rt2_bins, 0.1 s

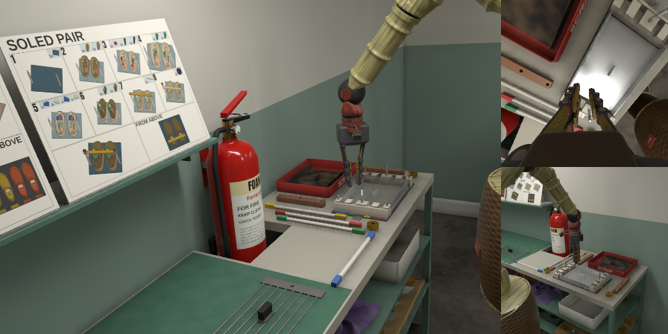R 534 -204 89, 0 0 -100, -97 -24 0, 18. Base. Camera 462 1263 645, 25 -91 -32, -97 -23 -9

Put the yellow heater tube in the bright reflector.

0 140 139 130 128 129 162 220 128 128 128
